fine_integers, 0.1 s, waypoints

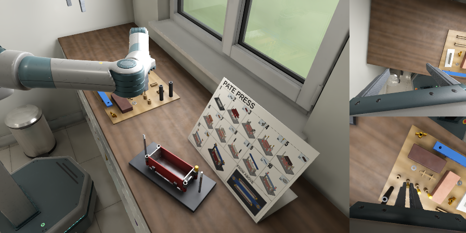R 580 -368 78, 0 0 -100, -2 100 0, 11. L 676 257 292, 0 0 -100, 0 -100 0, 128. Base. Camera -72 -1119 795, 56 48 -68, 65 -76 0
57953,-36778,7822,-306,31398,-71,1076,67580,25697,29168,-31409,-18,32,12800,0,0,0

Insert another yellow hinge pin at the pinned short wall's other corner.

57779,-37090,13983,-305,31379,-74,0,67580,25626,29180,-31414,-18,16,12800,-1,15,7
